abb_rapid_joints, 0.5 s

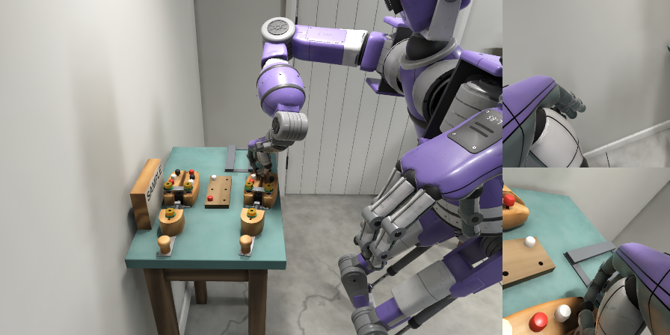R joints 127 23 -123 122 -114 100 -17, 427 -132 42, 3 -5 -100, 50 -87 6, 3, tips 17 34 106, 19 59 108, 6 45 63, -10 43 56. L joints 130 120 -55 129 101 -92 21, 268 441 332, 0 0 -100, -98 -18 0, 96, tips 15 12 123, 21 -106 124, 4 -106 125, -13 -107 122. Torso joints 373. Base. Camera 438 709 573, 1 -85 -52, -100 -1 0
T_ROB_R: MoveAbsJ [126.9,22.8,-122.6,122.0,-114.5,100.0,-17.1], vmax, fine, tool0;
T_ROB_R: g_MoveTo 2.8;
T_ROB_R: Set_thumb [17.2,33.8,106.0];
T_ROB_R: Set_index [18.8,58.5,108.1];
T_ROB_R: Set_middle [6.2,44.6,62.8];
T_ROB_R: Set_ring [-10.4,42.6,56.0];
T_ROB_L: MoveAbsJ [130.2,120.1,-55.3,129.0,101.2,-91.8,21.0], vmax, fine, tool0;
T_ROB_L: g_MoveTo 96.0;
T_ROB_L: Set_thumb [15.1,12.0,123.1];
T_ROB_L: Set_index [21.1,-105.7,124.2];
T_ROB_L: Set_middle [4.0,-106.2,125.3];
T_ROB_L: Set_ring [-12.5,-106.9,121.5];
Set_torso [373.5];
Set_base [0.0,0.0,0.0];

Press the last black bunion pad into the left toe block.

T_ROB_R: MoveAbsJ [125.6,22.1,-123.3,120.6,-115.2,99.4,-17.4], vmax, fine, tool0;
T_ROB_R: g_MoveTo 0.0;
T_ROB_R: Set_thumb [19.9,53.4,94.0];
T_ROB_R: Set_index [22.6,37.5,94.0];
T_ROB_R: Set_middle [6.2,44.6,62.6];
T_ROB_R: Set_ring [-10.4,42.2,56.3];
T_ROB_L: MoveAbsJ [130.1,119.9,-55.2,128.9,101.1,-91.8,21.1], vmax, fine, tool0;
Set_base [0.0,0.1,0.0];
